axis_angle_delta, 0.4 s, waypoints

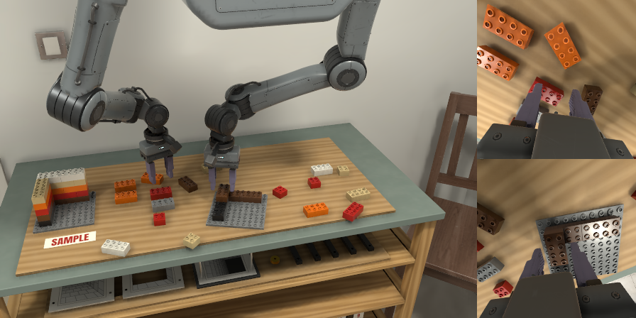R 193 47 72, 0 1 -100, -39 -92 -1, 46. L 306 211 65, 0 0 -100, 33 -94 0, 47. Base. Camera -861 287 787, 83 -23 -50, -27 -96 -1

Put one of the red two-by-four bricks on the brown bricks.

right position: -2.7 -5.7 1.1; rotation: -0.10 0.07 -0.99 4.3
left position: 0.0 -6.4 0.0
base: 0.0 0.0 0.0
